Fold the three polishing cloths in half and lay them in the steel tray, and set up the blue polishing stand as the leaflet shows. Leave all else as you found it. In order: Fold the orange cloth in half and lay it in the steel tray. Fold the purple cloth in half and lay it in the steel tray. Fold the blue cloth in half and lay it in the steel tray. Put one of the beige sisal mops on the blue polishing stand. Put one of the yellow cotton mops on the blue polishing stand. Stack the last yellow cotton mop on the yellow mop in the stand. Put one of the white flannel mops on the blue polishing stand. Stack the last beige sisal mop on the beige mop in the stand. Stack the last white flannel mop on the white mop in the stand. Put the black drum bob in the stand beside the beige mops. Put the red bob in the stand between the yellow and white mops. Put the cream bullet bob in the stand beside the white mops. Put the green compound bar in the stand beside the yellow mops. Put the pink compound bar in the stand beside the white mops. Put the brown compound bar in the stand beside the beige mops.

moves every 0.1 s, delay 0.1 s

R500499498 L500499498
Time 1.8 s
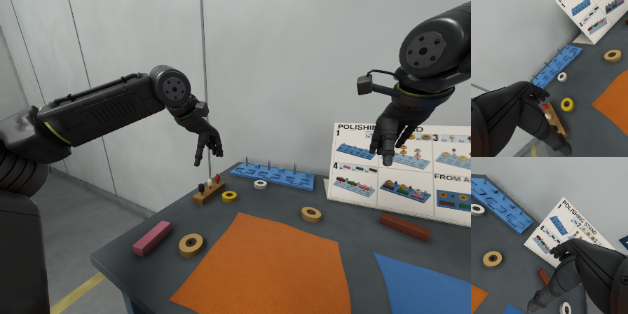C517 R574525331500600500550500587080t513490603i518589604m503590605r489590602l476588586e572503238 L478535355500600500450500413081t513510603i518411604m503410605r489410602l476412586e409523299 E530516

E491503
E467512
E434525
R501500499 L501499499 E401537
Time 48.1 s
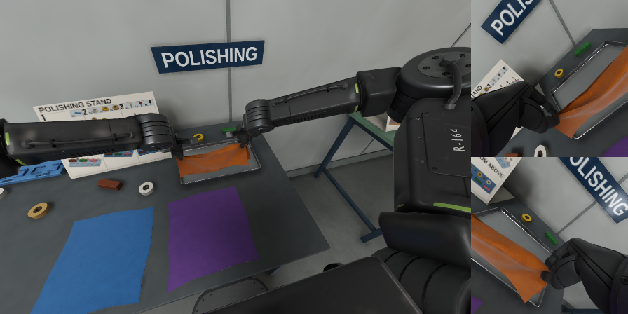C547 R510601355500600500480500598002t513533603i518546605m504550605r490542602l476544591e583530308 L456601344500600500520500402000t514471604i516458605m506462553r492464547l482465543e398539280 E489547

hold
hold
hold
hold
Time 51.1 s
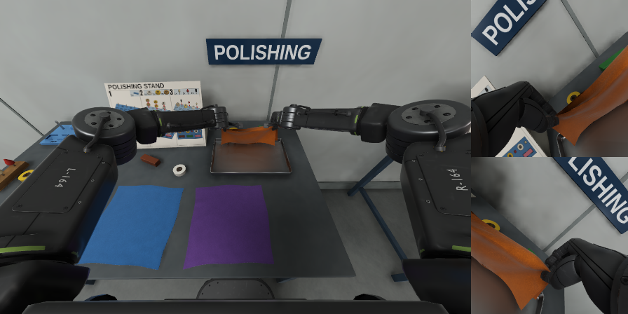C548 R539615394500597526498474597002t513533603i518546605m504550605r490542602l476544591e581548303 L484615393499597526502526403000t512471605i514459605m506462553r492464547l482465543e432555308 E500548

R499516489503500500500 L499516489503500500500
R500515487504500500500 L500515487504500500500
R500514486504500500500 L500514486504500500500
R500514485504500500500 L500514486504500500500
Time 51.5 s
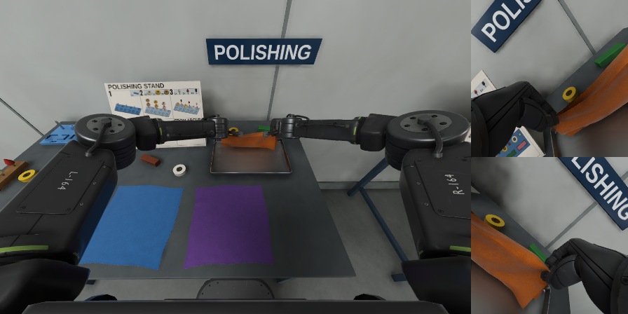C548 R539621390500596529498471596002t513533603i518546605m504550605r490542602l476544591e584552302 L484620389499596529501529404000t512470605i514459605m506462553r492464547l482465543e431558307 E500548

R500514485504500500500e506512497 L500515485504500500500
R499513485504500500500e506511497 L500514485504500500500e498509499
R500513485504500500500e506510496 L500513485504500500500
R500512484504500500500 L499512484504500500500
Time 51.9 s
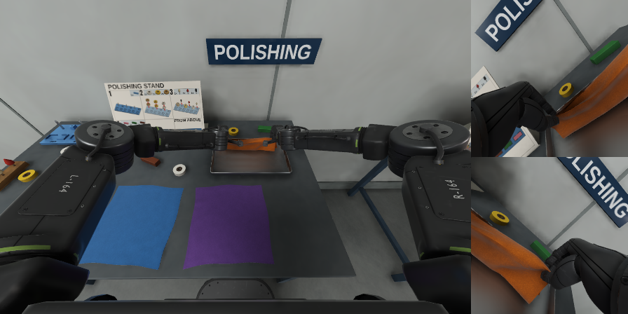C548 R540626386500594534498466594002t513533603i518546605m504550605r490542602l476544591e587556301 L485626385499594534501534406000t512470605i514459605m506462553r492464547l482465543e428562307 E500548

R499512483505500501500 L499512483505500500500
R500512483506500501500 L499511483506500500500
R500511483506500500500 L500511483506500500500
R500511483506500500500 L500511483506500500500
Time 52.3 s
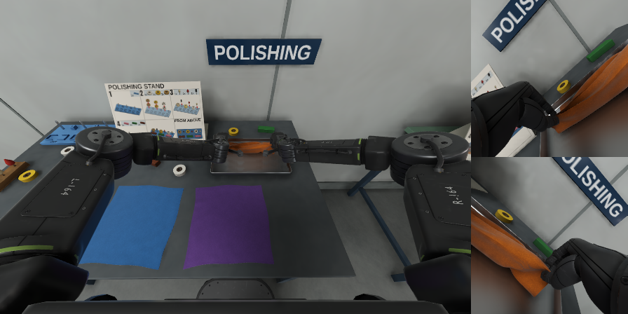C548 R540630381499592539499461592002t513533603i518546605m504550605r490542602l476544591e590561299 L484630380499592539501539408000t512470605i514459605m506462553r492464547l482465543e426565306 E500548

R499510482506500500500 L500511482506500500500
R499510482506500500500 L499511482506500500500
R500510482505500500500 L499510482505500499500e498509498
R500509483504500500500 L500509483504500499500
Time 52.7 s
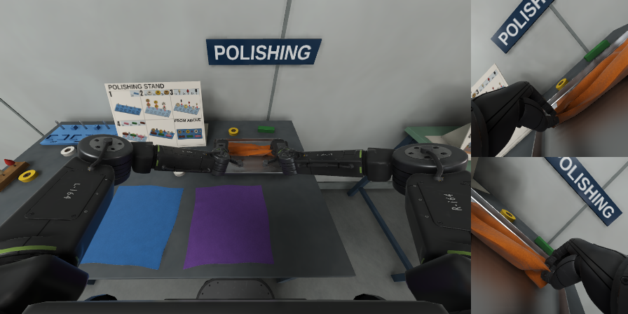C548 R540634375499589546499454589002t513533603i518546605m504550605r490542602l476544591e593566296 L484634374499589546501546411000t512470605i514459605m506462553r492464547l482465543e424569305 E500548

R500508485503500500500 L500507485504500500500
R500505488503500500500 L500505488
R499504491 L499504490502500500500
R499502494e499501500
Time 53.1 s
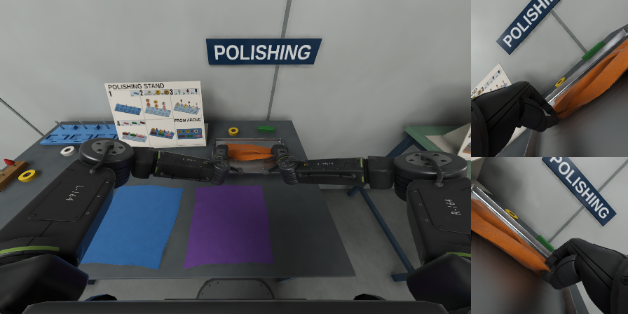C548 R540636371499587549499451587002t513533603i518546605m504550605r490542602l476544591e595569294 L485636370499587549501549413000t512470605i514458605m506462553r492464547l482465543e424571304 E500548

R499500497501500500500e499498501
hold
L500500499
hold
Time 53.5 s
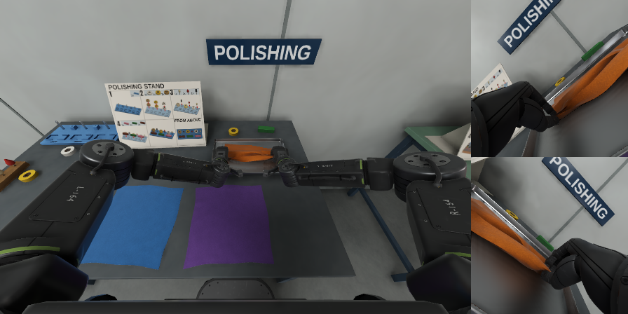C548 R540637370499587550499450587002t513533603i518546605m504550605r490542602l476544591e595570294 L485637369499587550502550413000t512470605i514458605m506462553r492464547l482465543e423572304 E500548

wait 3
L500499499
hold
hold
R500499498499500500500t501508497i499494498m500497499r500502501l500502501 L500498499499500500500t501485495i502513494
R500497497497500500500t500496500i500505500m500505500r500508501l498509502 L500497498498500500500t501498498i500498499m500501504r500500502l501501503
R500496497496500500500t499482501i500515500m500512500r499523501l499519501 L499496498496500500500t500514500i498478502m499500506r500503504l501502505
R499496497495500500500t499478502i500519500m500512500r500525500l501521499 L499496497496500500500t499519500i497478500m499501508r500502504l501502506
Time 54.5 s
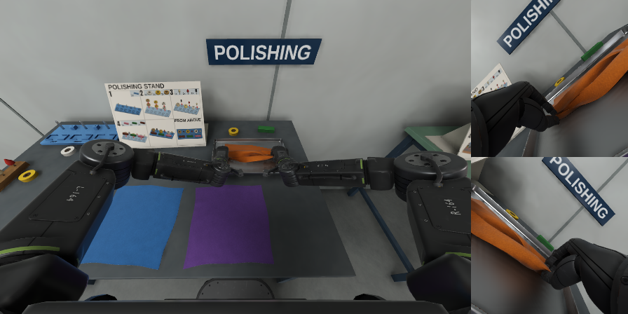C548 R540637370499587549499451587003t513533603i518547605m504551605r490544603l476547593e595569294 L485636369499587549502549413000t513470605i516457605m506463554r492464548l482465543e423572304 E500548

R500495497495500500500i500517500m500513500r500517499 L499495497495500500500t500519500i498478499l500501502
R500494497494500500500t500491500l501508499 L499494497494500500500t500510500i499490499r500500502l500500501
R501493497493500500500m500504500 L498493497493500500500l500500502
R501492497493500500500i500501500l500502500 L498492497492500500500r500500502l500500501
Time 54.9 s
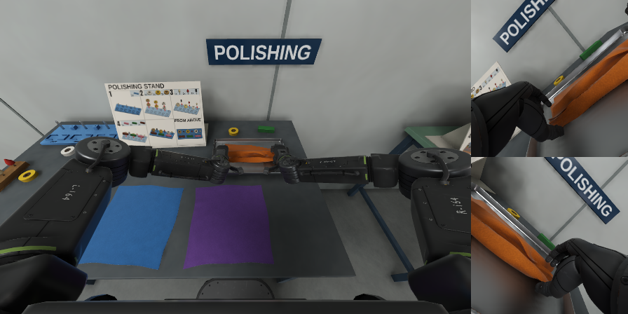C548 R540635369499590543499457590042t512512605i518567605m504567605r489568602l477568592e596567294 L485635368499590544502544410028t513489605i513433605m505464562r492466552l482467548e422570304 E500548

R502488496492499500500 L497489495492500500500r500500502l500500501
R504484494491500500500 L495484493491500500500t500499500e494481501
R506477490488500500500 L493477490488500500500r500500502
R507471486486500499500e507466496 L492472486485500500500e492481500
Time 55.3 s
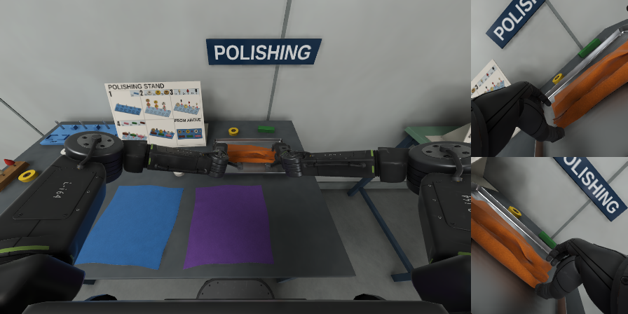C548 R541632367499594535499465594044t513511604i518568605m504568605r489568602l477570592e597562294 L484632366499594535502535406029t513490605i512432606m505464562r492466554l482467549e420566304 E500548

R506470480484500499500e507464494 L493471481484500500500e487472497
R505472476483500499500e507467493 L495473475483500500500e488471497
R503476472483500500500e507472492 L497475472484500500500e492472496
R502480470484500500500e506476492 L499479470484500500500e493479496
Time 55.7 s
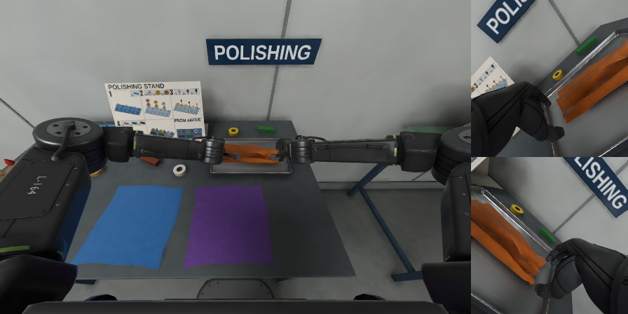C548 R543623361500598518499482598044t513511604i518568605m504568605r489568602l477570592e600551292 L482623360500598518502518402028t513489605i512432606m505464562r492466556l482467550e416556303 E500548

R500484474487500500500 L500484474487500500500
R499489480491500500500 L500488480491500500500
R499493489 L499493489495500500500
R500497495497500500500
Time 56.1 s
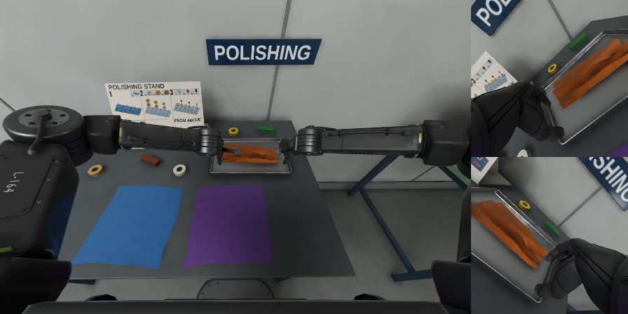C548 R544617352500600502498498600044t513511604i518568605m504568605r489568602l477570592e603544289 L481617351500600502502502400028t513489605i512432606m505464562r492466556l482467550e413550302 E500548

hold
hold
hold
hold
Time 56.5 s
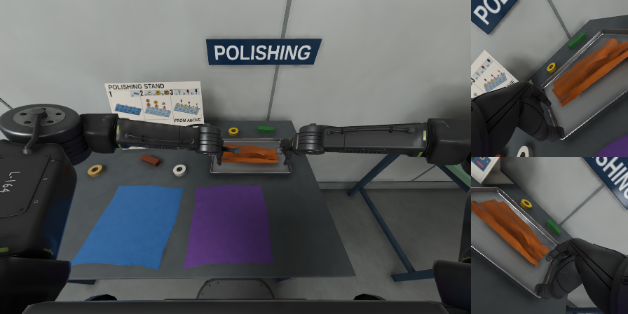C548 R544617351499600500498500600044t513511604i518568605m504568605r489568602l477570592e603543288 L481616350500600500502500400028t513489605i512432606m505464562r492466556l482467550e413550302 E500548

hold
hold
R500499499
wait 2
Lt500501500i500499500m500500501
Lt500505500i501494500m500499510r500501504l500501501
Lt500513500i503488500m499491527r499499521l501502513
Lt500518499i505482499m498467539r498481541l499492532
Lt500517498i504487499m499450531r497451541l494465539
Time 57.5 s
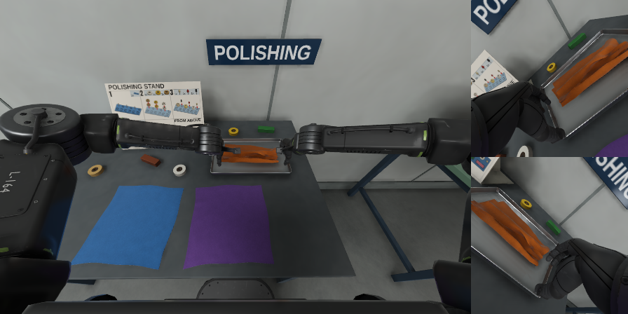C548 R544617351499600500498500600044t513511604i518568605m504568605r489568602l477570592e603543288 L481617350500600500502500400037t512494605i513426606m505463574r492468562l482468553e413550302 E500548

Li503491498m500456515r499450525l493448524
Li501497499m500478502r500462505l495457506
Lm500491500l499478495
Lm500497500r500493499l500490495
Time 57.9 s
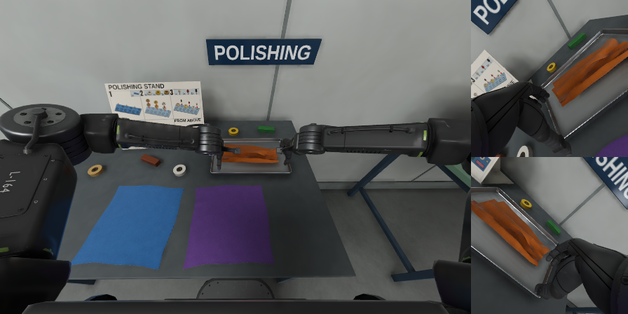C548 R544617351499600500498500600044t513511604i518568605m504568605r489568602l477570592e603543288 L481617350500600500502500400081t512510603i518412604m503413605r490417604l476422590e413550302 E500548

hold
hold
Ll500498499
hold
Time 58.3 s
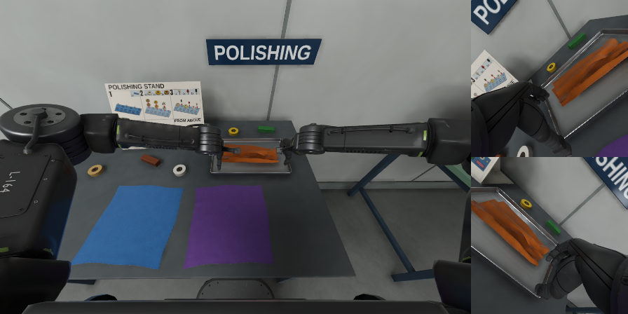C548 R544617351499600500498500600044t513511604i518568605m504568605r489568602l477570592e603543288 L481616350500600500502500400081t512511603i518411604m503410605r490410603l476413586e413550302 E500548

Rt500501500i500499500m500499500r500499500l500499500 Lt500496501i500503501m500501500r500501500l500501501
R499501503t500502500r500496500l500496500 L501501503t500488501i500510501m500507500r500506500l500505503
R499503509t500506500i500497500m500498500 L502504510t500485501i500515501m500512500r500511500l501509504
R498507517t500503500i500497500m500497500l500498500 L504507519500501500500t500493500m500512500r500511500l501509504
R497509524501501499500t500503500m500498500l500499500 L505510527t500495500i500504500m500505500r500509499l501507503
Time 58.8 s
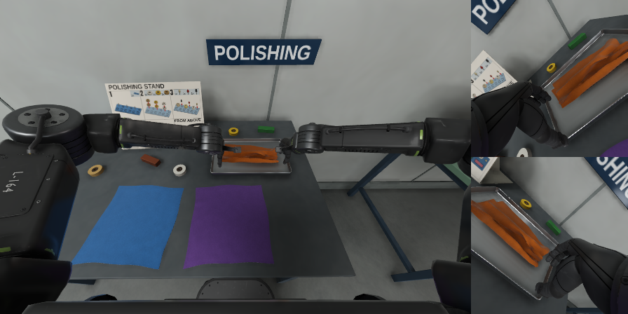C548 R544617353499600500499500600039t513514604i518566605m504566605r489565602l476566592e602543289 L482617352500600500502500400064t513498604i518424605m503419605r490419603l477419589e414550302 E500548

R496511528t500499500 L506511532500502500500i500501500m500505500r500504500
R496512530501502500500e479507518 L507512534t500494500i500502500m500501500r500503500l500502501e523509507
R496512530t500499500i500499500m500499500e478508518 L507511535t500499500i500501500r500501500e523509509
R497511530500502500500e477508517 L507511535501501500500m500502500e525511506
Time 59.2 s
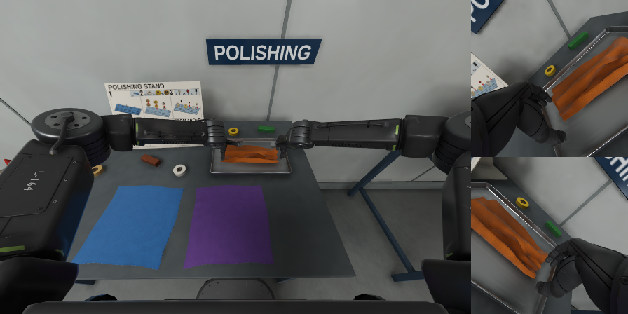C548 R543621363500600500500500600037t513515604i518565605m504564605r489564602l476566592e597546294 L484621363500600499500499400056t513494604i518427605m503425605r490425602l477424591e419553304 E500548

R497511529t500501500e477510516 L507511534t500501500m500502500e527513506
R497512529501502500500e476511516 L507512534501502499500e529515507
R496513529 L507513534
R496515528 L506516532
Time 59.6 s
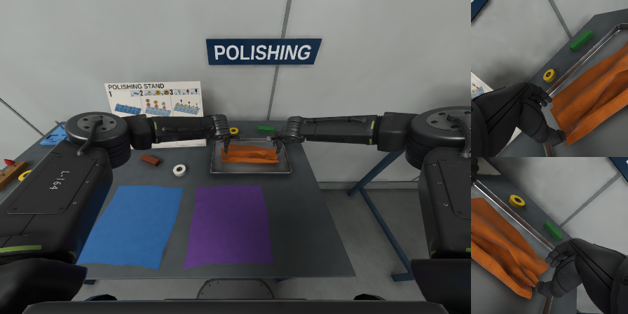C548 R541626373500600499502501600036t513515604i518564605m504564605r489564602l476566592e589548299 L487626376500600499498499400056t513495604i518427605m504426605r490426602l477424592e428557307 E500548

R497517523501501500500 L505519526501501500500
R498518516 L503522517
R499517508 L502522509
R499514502 L500519503
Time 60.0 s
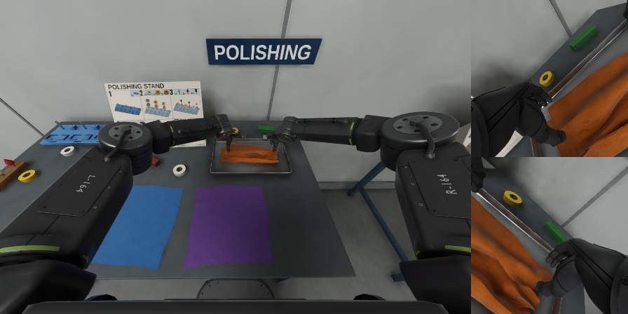C548 R540632381499600500503500600036t513515604i518564605m504564605r489564602l476566592e582553303 L488633384500600499497499400056t513495604i518427605m504426605r490426602l477424592e438563308 E500548

R499511499 L500513500
R499509498 L499508499
R500509499 L499506498
R500509499 L499506498
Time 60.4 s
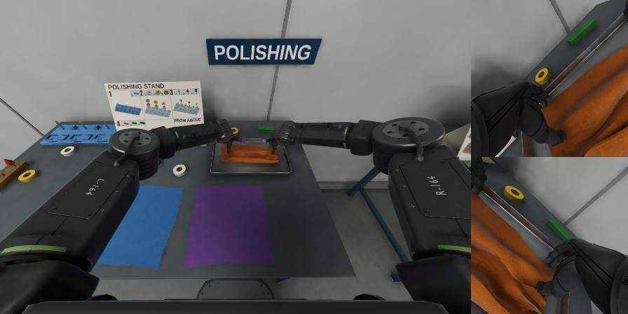C548 R540636382500600500503500600036t513515604i518564605m504564605r489564602l476566592e580557304 L489638385500600499497499400056t513495604i518427605m504426605r490426602l477424592e441567308 E500548

R500509499 L499506498
R500508498 L500504499
hold
L500502498
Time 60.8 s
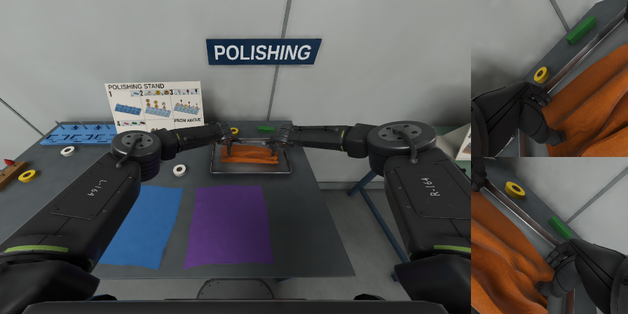C548 R541639382500600500503500600035t513516604i518564605m504564605r489564602l476566592e580559304 L489639385500600500497500400056t513495604i518427605m503427605r490426602l477424592e441569308 E500548

hold
Rt500499501
Rm499500500
Ri499498500m499499500r500499500 Lt500498501m500501501r500501500l500501500
Rt500505500i500494500m500495500r500495500l500494500 Lt500492500i500506500m500507500r500507500l500506500
R500501499l500490500 L499501499t500488500i500512500m500512500r500512500l500512500
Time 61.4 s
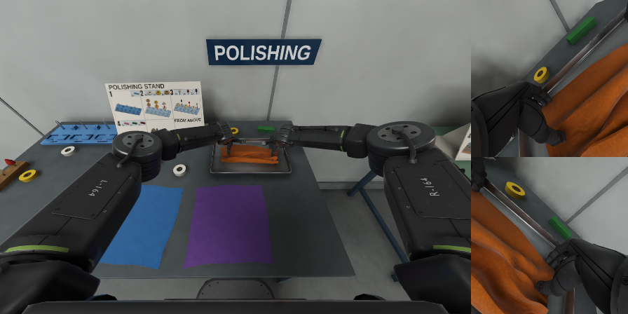C548 R541639382500600500503500600034t513516605i518563605m503563605r489564602l476566592e580559305 L489639386500600500497500400055t512495605i518427605m503427605r490426602l477426592e442569308 E500548

Rt500505500i500494500m500495500r500495500l501495500 Li500512500m500512500r500512500l500511500
Rt500505500i500494500m500495500r500495500l501495500 L499501499t500489500i500511500m500510500r500510500l500505500
Rt500505500m500495500r500495500 Lt501497500i500502500m500501500r500505500l500504500
Rt500503500i500498500m500499500r500494500l500496500 Lt501492499i500504499m500501500r500505500l500505500
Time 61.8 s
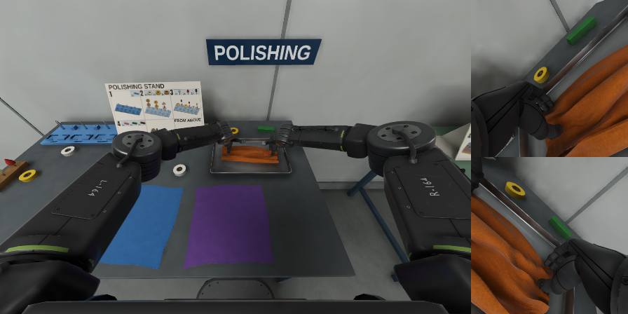C548 R541639382500600500503500600023t512520605i518555606m503556605r489557602l477557592e580559305 L489639386500600500497500400031t512483605i518440606m503440605r490440602l477437592e441569308 E500548

Rt501508498i500496499m500498499r500493500l500494500 Lt501489498i500505499m500503500r500505500l500506500
Rt501513497i500493498m500497499r500494500
Rl500496500 Lt501492498i500505499m500503499r500503500l500504500
Li500504499m500503499r500503500l500504500
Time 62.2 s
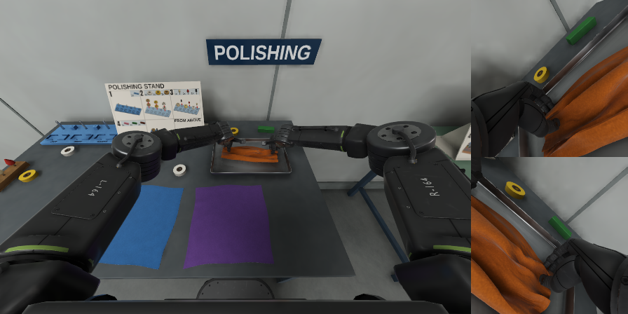C548 R541639382500600500503500600009t513529603i518550604m503553605r489549602l477551592e580559304 L489639385500600500497500400017t513474603i518445605m504443605r490445602l477443592e441569308 E500548

Rt500502500m500499500r500498500l500498500 Lt500499500i500502500m500502500r500503500
Rt500498500i499500500 Lt499502501i500500501m500501501l500502500
Rt500497501i500500501r500498500l500498500 Lt499504502i500499501
Lr500502500l500502500
Rt499497501 Lm500501500r500502500l500502500
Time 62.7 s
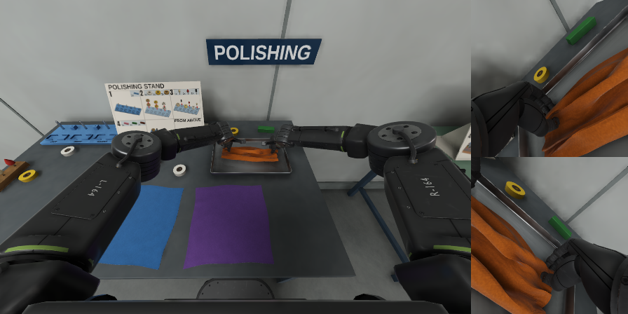C548 R541639382500600500503500600007t513531603i518549605m503551604r489547602l477548592e580559304 L489639385500600500497500400015t513474603i518447605m504445605r490448602l477447592e441569308 E500548

R499500499m500500501r500499500l500499500 Lr500502500l500502500
hold
Rt500501500i500499500m500499500r500499500 Lt500498500i500502500m500501500l500501500
Rt500506498i500496498m500498499 Lt500494499i500504500m500502500r500501500
Rt501508498m500497499r500499500l500499500 Lt500493498i500505499m500503500
Lt501493498i500505499m500503500r500502500l500502500
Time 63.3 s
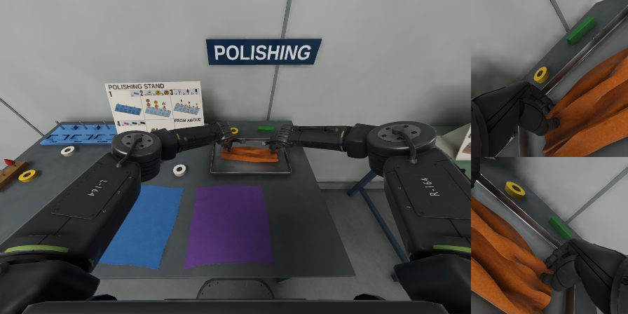C548 R541639382500600500503500600006t513531603i518548605m503550605r489546603l477547592e580559304 L489639385500600500497500400012t513472604i518448605m504447605r490451602l477449592e441569308 E500548

Lm500503500r500502500
Lt500495499
Li500504499r500502500l500501500
Ri499496499r500499500 Lt500495499m500502499l500501500
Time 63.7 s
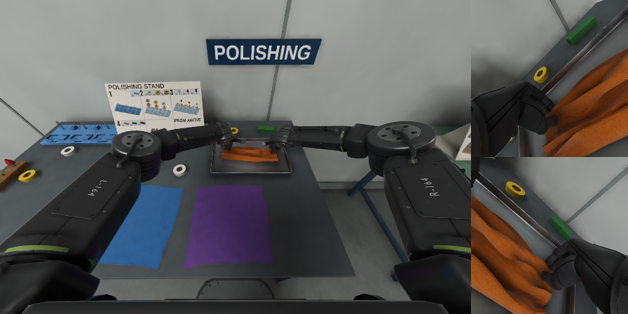C548 R540639382500600500503500600003t514533603i518548604m503549604r489545603l477546592e580559304 L489639385500600500497500400006t514469603i518450605m504450605r490452602l477451592e441569308 E500548

Li500504499r500502500l500502500
Lt500496499
Lm500502500
Rt500506498i500495499m500498500 Lt500494498i500505498
R500499499t500508497i500494498 L500500498t500493497m500503499r500501500
Rl500499500 L500499498i499506498
R500498499i500494498m500497499r500499500 L500498498t500493498
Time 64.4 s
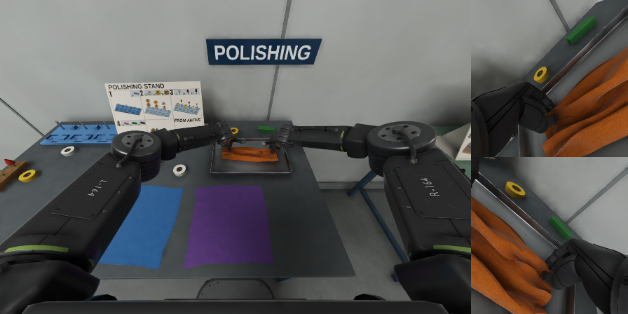C548 R541639382500600500503500600002t514533603i518547605m503548605r489544603l477546592e580559304 L489639385500600500497500400003t514467602i518451604m504451605r490454603l476453592e441569308 E500548

R499497499 L499497499
Rt500508497 L499497499
R499496498t500509497 L499496498t500492497m500503499r500501499l500501500
R500493498i499494498l500499500 L499493497
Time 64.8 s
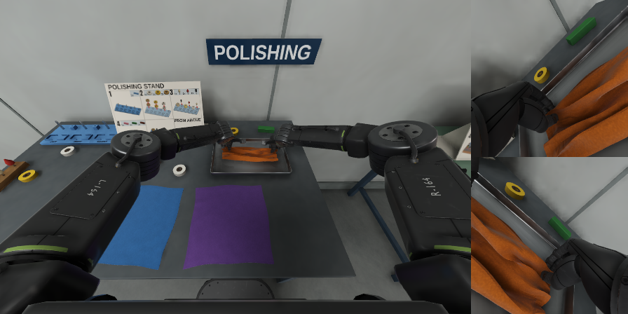C548 R540639382500600500503500600001t514533603i518547605m503548605r489543603l477545592e580559304 L489639385500600500497500400003t514466603i517451605m504451605r490455603l476453592e441568307 E500548

R500489499 L499489497r500501500
R500484499i499493498e499489501 L498484497
R499481499r500499500 L498480496
R499478498 L498477495
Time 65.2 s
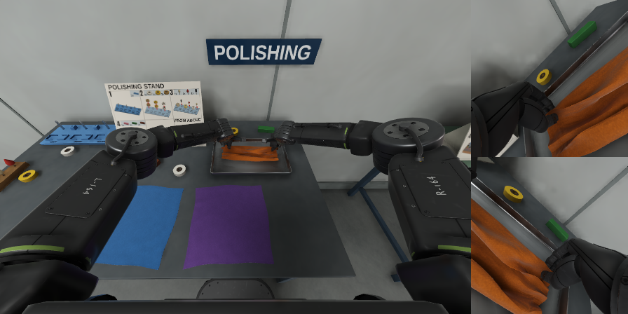C548 R541635382500600500503500600001t514534603i518547605m503548605r489543603l476544592e581557304 L488635385500600500497500400002t514466603i517451605m503451605r490455603l476454592e439567308 E500548

R499476498 L498476494
R499476498500499500500m501497499 L498476494500499500500e493484501
R500476498500498500500 L498476494
R500476497 L499476494500498500500
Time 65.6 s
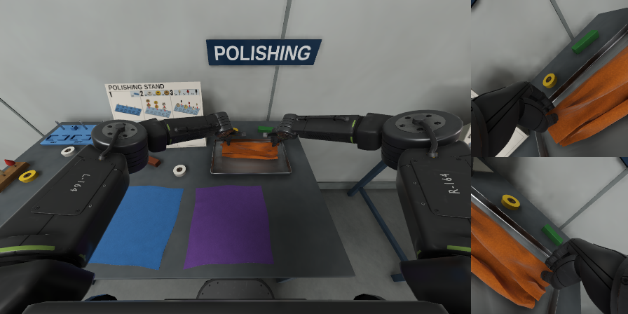C548 R540627382500600500503500600001t514533603i517547605m503548605r489542603l476544592e582552303 L488627383500600500498500400002t514466603i517451605m503451605r490456603l476454592e436562308 E500548

R500476497499498500500 L498476494500498500500
R500476497t500510497 L499476494500498500500
R499477497500498499500e501487498 L498476493
R499478497l500499500 L498478494500499500500
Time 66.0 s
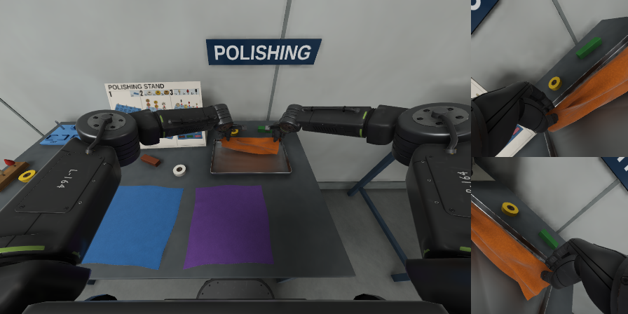C548 R541619381500600500500500600001t514534603i517547605m504547605r489542603l476544592e584548302 L488619382500600500500500400002t514466603i517451605m503451605r490456603l476454592e433556308 E500548

R499480497500498500500i500492497m500497499r500499500 L498480494500499500500
R500484498t500510496m500496499 L499484495
R500488498 L499488496500499500500
R500492499
